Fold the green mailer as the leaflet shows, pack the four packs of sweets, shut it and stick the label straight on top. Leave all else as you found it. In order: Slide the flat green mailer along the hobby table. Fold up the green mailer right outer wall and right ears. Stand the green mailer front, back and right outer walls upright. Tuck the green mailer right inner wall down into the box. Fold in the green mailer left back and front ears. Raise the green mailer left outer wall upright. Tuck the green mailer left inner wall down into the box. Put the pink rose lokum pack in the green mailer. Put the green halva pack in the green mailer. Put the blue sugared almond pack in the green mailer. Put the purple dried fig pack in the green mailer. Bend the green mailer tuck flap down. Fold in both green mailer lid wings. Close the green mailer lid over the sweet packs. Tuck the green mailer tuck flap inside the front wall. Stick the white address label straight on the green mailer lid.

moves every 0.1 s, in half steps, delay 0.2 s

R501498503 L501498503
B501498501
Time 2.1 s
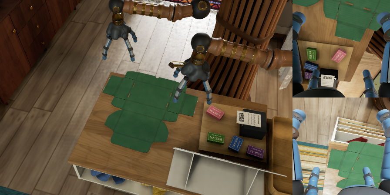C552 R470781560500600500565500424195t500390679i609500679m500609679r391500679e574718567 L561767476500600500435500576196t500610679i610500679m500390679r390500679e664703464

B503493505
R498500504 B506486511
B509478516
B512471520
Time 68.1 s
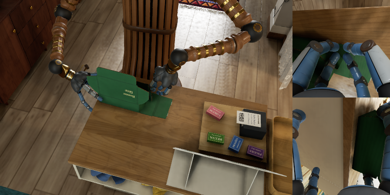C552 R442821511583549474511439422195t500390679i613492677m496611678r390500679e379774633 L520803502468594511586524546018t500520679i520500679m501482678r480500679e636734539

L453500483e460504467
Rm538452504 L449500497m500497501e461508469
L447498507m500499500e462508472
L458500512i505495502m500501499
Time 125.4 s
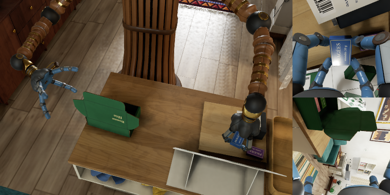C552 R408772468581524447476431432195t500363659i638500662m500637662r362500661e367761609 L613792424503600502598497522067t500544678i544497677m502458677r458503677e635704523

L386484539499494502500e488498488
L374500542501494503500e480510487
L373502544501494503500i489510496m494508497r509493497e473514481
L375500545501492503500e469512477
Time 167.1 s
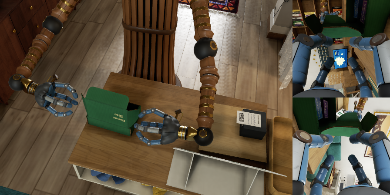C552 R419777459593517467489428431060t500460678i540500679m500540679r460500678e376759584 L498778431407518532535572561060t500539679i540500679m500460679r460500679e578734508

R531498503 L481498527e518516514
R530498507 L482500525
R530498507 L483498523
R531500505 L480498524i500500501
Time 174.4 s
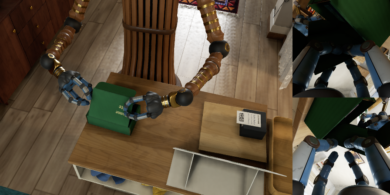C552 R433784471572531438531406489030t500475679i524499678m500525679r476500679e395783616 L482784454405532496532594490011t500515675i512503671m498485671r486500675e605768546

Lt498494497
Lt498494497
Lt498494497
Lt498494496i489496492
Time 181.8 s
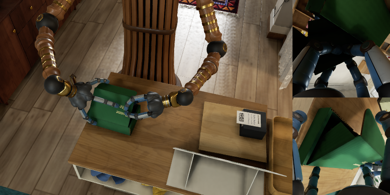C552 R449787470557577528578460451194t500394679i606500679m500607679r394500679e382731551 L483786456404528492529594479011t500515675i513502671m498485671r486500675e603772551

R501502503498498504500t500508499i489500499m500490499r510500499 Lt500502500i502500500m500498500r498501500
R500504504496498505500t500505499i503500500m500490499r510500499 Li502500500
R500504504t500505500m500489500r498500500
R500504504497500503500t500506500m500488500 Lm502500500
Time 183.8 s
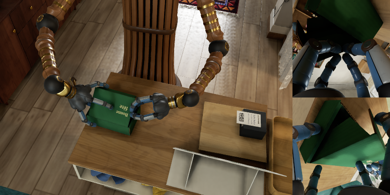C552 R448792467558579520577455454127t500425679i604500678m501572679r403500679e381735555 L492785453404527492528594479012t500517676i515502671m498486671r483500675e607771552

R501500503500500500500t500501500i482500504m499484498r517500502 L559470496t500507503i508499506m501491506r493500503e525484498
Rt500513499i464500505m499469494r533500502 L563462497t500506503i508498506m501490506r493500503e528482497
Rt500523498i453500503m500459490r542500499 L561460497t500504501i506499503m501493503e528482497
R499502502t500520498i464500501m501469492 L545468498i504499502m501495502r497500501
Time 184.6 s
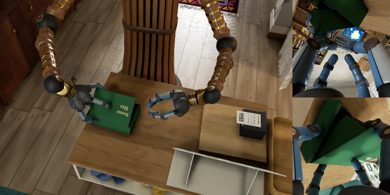C552 R448791467558579518576455453103t500430679i579499682m499552675r426502681e380735556 L512776450404527492529594479032t500526678i525500678m500475678r474500679e616767553

R502502505i476499498m499478495r528493496 Li501500500
hold
Rr528492496 L498498504
hold
Ri476499498m498479496r528491496
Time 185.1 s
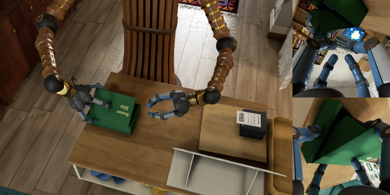C552 R448792467558579517576454454102t500430679i580499682m499552675r426502681e380735556 L512776450404527492528594479032t500526678i526500678m500475678r474500679e615767553

hold
Ri477498498m498480496r528490496
R502504505503496503500
R504506506500494509500r529490495
R505510509496494514500
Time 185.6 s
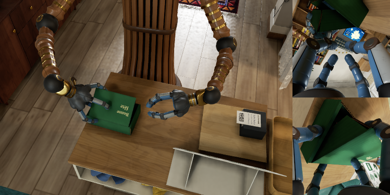C552 R448791467558580517576454454102t500430679i579499682m499552676r426501681e380735556 L512776450404527492528594479032t500526678i526500679m500475678r474500679e615767553

R506514511493494516500t500523495i478499498m498482496r529490495e496488494
R506516511491494516500
R504518511489496515500t499521496i480502498m499483497r530488495
R505520509489496515500t499517498i482503498m500485498r530488495
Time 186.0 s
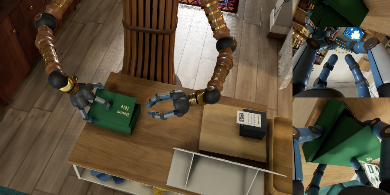C552 R448793468551585511581457459098t500433678i578496682m497551675r425500681e377735558 L512776450404527492528594479032t500526678i526500679m500475678r474500679e615767553

R507524510489496515500t499513499i485503499m500486499r527488496
R507524510490496513500t499510499i488503499m500489499r522489497
R506522507496496509500t500508500i483504499m503484497r518501499
Rt500507500i484504499m503486497r516502499
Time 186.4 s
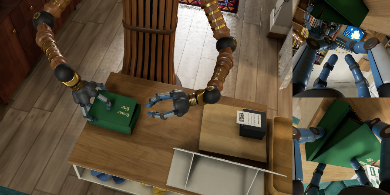C552 R448794468543590501585460465096t500436677i578496682m497552676r425498681e374736562 L512776450404527492528594479032t500526678i526500679m500475678r474500679e615767553

Rt500506500i485503499m503487498r515502499
Rt500505500i486503499
R499498502500500500500m503487498r514500499
hold
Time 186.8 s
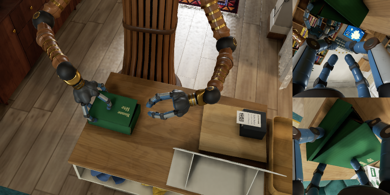C552 R448795468542591500585461466096t500436678i579497682m497552675r425500681e373736563 L512776450404527492528594479032t500526678i526500679m500475678r474500679e615767553

R502502501m502489498
hold
Rm502491499r513500499
R501498503500500500500t500506499i485502500
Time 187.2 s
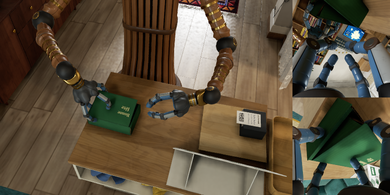C552 R448794468542591499585460466094t500436678i579497681m498549675r426500681e373736563 L512776450404527492528594479032t500526678i526500679m500475678r474500679e616767553

hold
Ri485501500
Rr513499499
Rt500504500i490501500m501494499r509499500 L507494503500502496500
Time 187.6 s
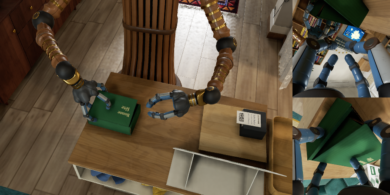C552 R448794468543590499584459465094t500436678i579497681m498549676r426500681e373737564 L512776450404527492528594479032t500526678i526500679m500475678r474500679e616767553

Rt500501500i497500500m500498500r503500500 L531482503497508477500
Rt500499500i501500500m500501500r499500500 L556468503495516458500
Rt500499500i501500500m500502500r499500500 L566462505496518450500e565392433
R501502503501500503500t500498500i500500501m501503500r498500500 L566462505496518450500e556386433
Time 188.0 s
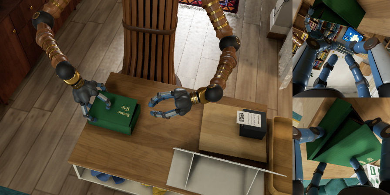C552 R448794468543590499585459466095t500434678i582497681m498549676r425500681e373737564 L518773451410542497542587476032t500526678i526500679m500474679r474500679e622758548

R506510507503498508500t500498500i499500501m501504501r498500500 L566464505494520449500e544386436
R511518514506498511500t500491500i504501500m501511502r493500500 L564466504494520449500e530388439
R511512514505498513500t500485501i514503499m502527503r486500499 L562472504495520447500e519390443
R506504511501498512500t500482500i521503497m503543501r480500497 L561478505495520447500e510394448
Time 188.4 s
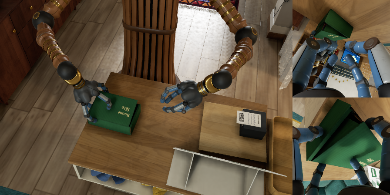C552 R449796469539592501586464465103t500430678i585497682m497553676r419500681e374736562 L534767452432573506567566465032t500526678i526500679m500474679r474500679e634735537

R504500511499498513500t500482500i522502496m503547498r478500497 L562484508494520449500e503402453
R503502512496498514500t500485500i518501495m501526499r484500499 L562488508494520449500e497408457
R502506510493500510500t500488500i509500497m500507500r495500500 L560494507495520447500
R502508505493500506500i502500499m499497502r502500501 L561498505495520447500
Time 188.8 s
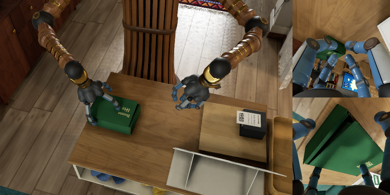C552 R450797471530595501590472467174t500407679i610500678m500601677r395500678e374734560 L549765453465593510581536453032t500526678i526500679m500474679r474500679e637714528

R500510504493500506500t500499500i498500501m500496501r505500500 L561500505495518447500
R500512504493500506500t500501500i497500502r505500500 L560500507495518447500e481432469
R500514504493500506500i496500502m500497501r505500500 L559502509495520447500e476436470
R500512504492500507500i495500501m500497501 L560502507495520447500e476422472
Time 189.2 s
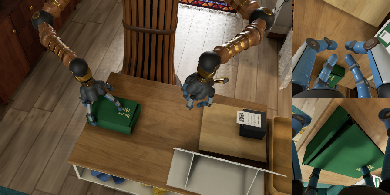C552 R450799472526596495591474468178t500402679i612500678m500600678r399500679e373735562 L564765454504600509581502441032t500526678i526500679m500474679r474500679e635699522

R498510504i495500501m500496501 L560504507494520449500e473412473
R498508504500500504500i496500500 L562504508494518449500e463414470
R499506502i496500500m500496501 L562510508494518449500e458424472
R499508502i496500500m500495502 L562518508494518449500e454458471
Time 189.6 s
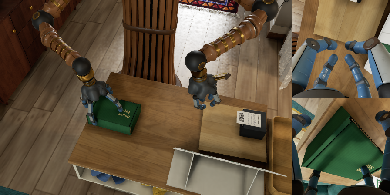C552 R450801472523597492592475469178t500402679i606500679m500600678r402500679e373735563 L579766455541591502566471431032t500526678i526500679m500474679r474500679e631681518

R499510502i496500500m500495502 L560534507494518449500e456494471
R500502500502500505500i496500500m501493502 L558546506495518452500
R497488503i496500500m500492502 L553562508495516458500
R491470505 L545566507497514463500
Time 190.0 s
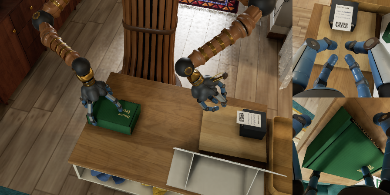C552 R450802472524597492592475469179t500402679i600500679m500601678r402500679e373736563 L594772456571570491541448425032t500526678i526500679m500474679r474500679e623676513

R478454510m500493502 L541568507498512466500
R462448516m500501500 L533562508495510472500
R444448523m500503499e465470519 L516538507497508483500
R431448526m500504499
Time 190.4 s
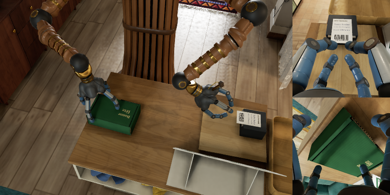C552 R446793473522597492592477469171t500403679i598500679m500593680r402500679e369732564 L605786456585549482520439424032t500526678i526500679m500474679r474500679e616686508

R426450528
R435456523
R463474514
R489492506
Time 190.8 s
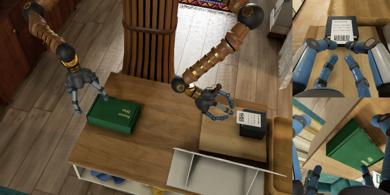C552 R431783479522597492592477469175t500402679i598500679m500597679r402500679e360727572 L605787456586547480517438423032t500526678i526500679m500474679r474500679e615687508

hold
L501500503
hold
hold
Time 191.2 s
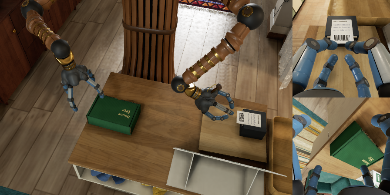C552 R429782479522597493592477469175t500402679i598500679m500597679r402500679e359727573 L605788456586547481517438423032t500526678i526500679m500474679r474500679e615687508

L512502499
L527512493
L535518490e502506501
Re501494492 L535516490
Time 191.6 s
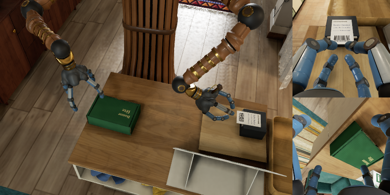C552 R429782479522597493592477469175t500402679i598500679m500597679r402500679e359726573 L608789456586547481517438423032t500526678i526500679m500474679r474500679e617688509

L528512491
L524510495
L520510500
L521508498
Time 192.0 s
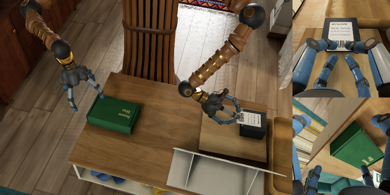C552 R429782479522597493592477469175t500402679i598500679m500597679r402500679e359726572 L614793453586547481517438423032t500526678i526500679m500474679r474500679e618688509

L514506498
hold
L501498503
hold
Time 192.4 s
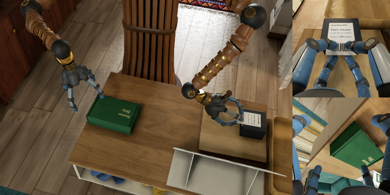C552 R429782479522597493592477469175t500402679i598500679m500597679r402500679e359726573 L617794453586547481517438423032t500526678i526500679m500474679r474500679e619689510

Rt500501500 Lr501500500
Rt500507500i495500500m500495500r506500500 Lt500496500i496500500m500504500r505500500
Rt500512500i489500500m500489500r512500500
Ri489500500m500489500r512500500 Lt500496500i496500500m500505500r506500499
Rt500507500i489500500m500489500r512500500 Lt500496500i495500500m500505500r506500499
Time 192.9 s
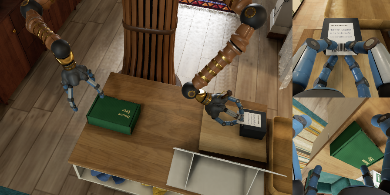C552 R429782479522597493592477469168t500407679i595500679m500594679r405500679e359726572 L617794453586547481517438423029t500524678i525500679m500476679r476500679e619689510

Ri489500500m500489500r512500500 Lt500496500m500505500r505500500
Rt500504500i489500500m500489500r512500500 Lt500496500i495500500m500505500r504500500
Rt500506500i489500500m500489500r512500500 Lt500496500i495500500m500505500r505500500
Rt500508500i488500500m500488500r512500500 Lt500496500i495500500m500505500r505500500
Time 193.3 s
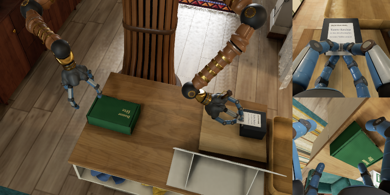C552 R429782479522597493592477469144t500416679i580500679m500580679r421500679e359726572 L617794453586547481517438423018t500519678i520500679m500482679r483500679e619689510

Rt500509500i488500500m500488500r512500500 Lt500496500i499500500m500505500r505500500
Rt500509500i488500500m500488500r512500500 Lt500496500m500506499r506500499
Rt500509500i488500500m500488500r512500500 Lt500501500m500504499r501500499
Rt500511500i488500500m500488500r512500500 Lt500497498i493499497m500505497r506500497
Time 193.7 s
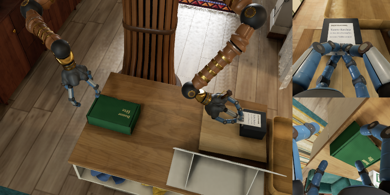C552 R429782479522597493592477469120t500426679i566500679m500566679r435500679e359726573 L617794453586547481517438423009t500515679i517501680m500486680r486500680e619689510

Rt500512500i487500500m500488500r512500500 Lt500494496i489499495m500509494r510500494
Rt500512500i487500500m500487500r512500500 Lt500491495i486499493m500512492r513500492
Rt500512500i487500500m500487500r512500500 Lm501511493r512500493
Rt500512500i487500500m500487500r512500500 Li489497494m500510494r511500494
